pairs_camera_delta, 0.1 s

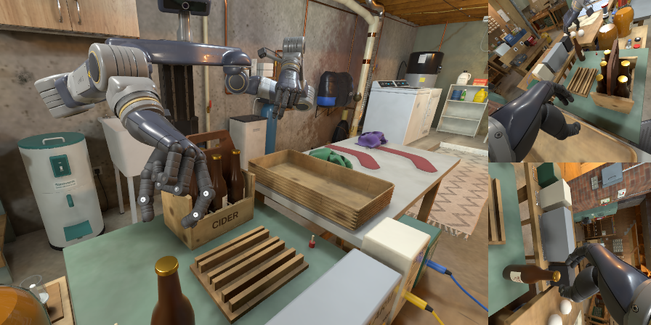R -100 70 323, -11 98 -19, 98 7 -20, 44, tips 15 17 124, 24 76 126, 7 76 125, -10 40 66, -21 39 59. L 106 -160 781, -20 91 37, 5 -37 93, 45, tips 15 -17 124, 24 -76 125, 7 -77 125, -10 -40 66, -21 -39 59. Base. Camera 463, 3 -93 -36

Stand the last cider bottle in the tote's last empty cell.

R: position x=+5 y=+29 z=-20 rotation rx=-0.7 ry=+3.3 rz=+1.0 grip=+1 thumb thumb_x=+0 thumb_y=-1 thumb_z=+0 middle middle_x=+0 middle_y=+0 middle_z=+0 ring ring_x=+0 ring_y=+0 ring_z=+0 little little_x=+0 little_y=+0 little_z=+0 | L: position x=+0 y=+0 z=+0 grip=+1 thumb thumb_x=+0 thumb_y=+0 thumb_z=+0 index index_x=+0 index_y=-1 index_z=+0 middle middle_x=+0 middle_y=+0 middle_z=+0 ring ring_x=+0 ring_y=-1 ring_z=+0 little little_x=+0 little_y=+0 little_z=+0 | base forward=+0 left=+0 turn_left=+0.0
